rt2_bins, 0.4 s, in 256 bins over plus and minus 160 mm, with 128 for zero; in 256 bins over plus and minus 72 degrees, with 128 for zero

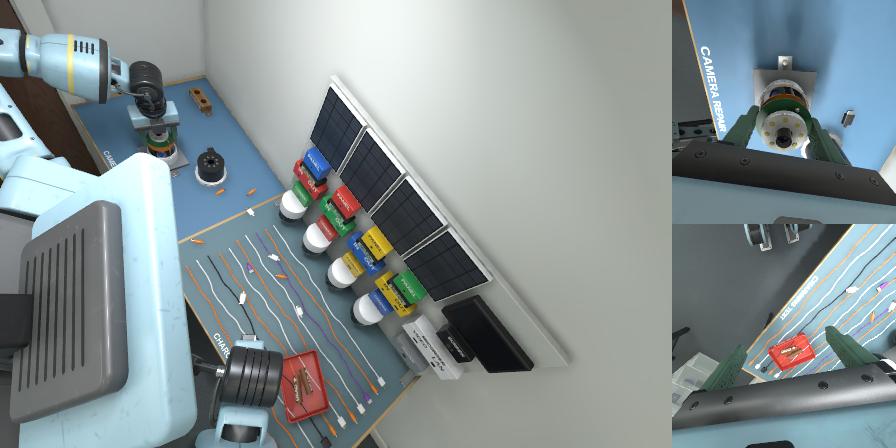R 430 -46 250, 0 0 -100, 0 100 0, 110. L 143 593 90, 1 1 -100, 89 45 1, 67. Base. Camera 385 -59 940, 29 45 -84, 95 -2 32

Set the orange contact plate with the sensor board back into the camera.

0 128 128 128 128 128 128 0 128 128 128 128 128 128 61 128 128 128
